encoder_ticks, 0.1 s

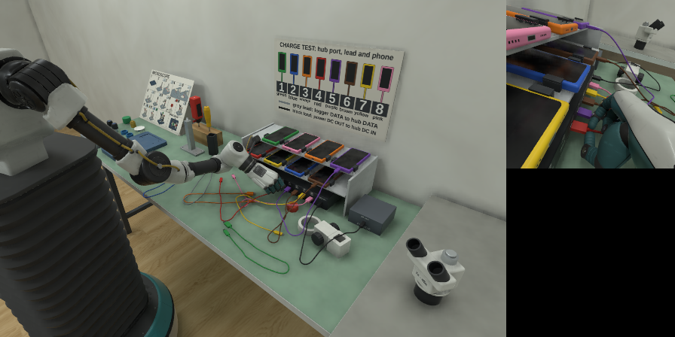R joints 20 27 52 -28 -64 123, 449 -629 769, 35 -30 -89, -38 -91 16, 0, tips 17 35 106, 19 55 109, 6 45 63, -10 42 57, -22 42 51. Torso joints 359. Base. Camera -433 -944 1442, 77 36 -52, 41 -91 -4
2276,2361,2637,1727,1319,3452,0,17,35,106,19,55,109,6,45,63,-10,42,57,-22,42,51,359,0,0,2048

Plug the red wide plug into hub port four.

2270,2363,2648,1732,1311,3449,0,18,34,105,19,60,107,6,45,69,-10,41,63,-21,40,58,359,0,0,2048
